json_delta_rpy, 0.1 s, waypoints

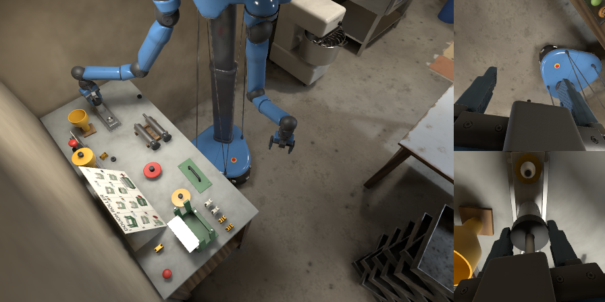R 288 -696 141, 0 0 -100, -92 40 0, 53. L 351 441 174, 0 0 -100, 0 -100 0, 94. Base. Camera 1135 342 1380, -50 -12 -86, -26 97 1

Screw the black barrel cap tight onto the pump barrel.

{"right": {"position": {"x": -0.2, "y": 0.0, "z": 0.1}, "rotation": {"roll": 0.0, "pitch": 0.0, "yaw": -45.4}, "grip": 0.45}, "left": {"position": {"x": 0.6, "y": -0.3, "z": 1.0}}}
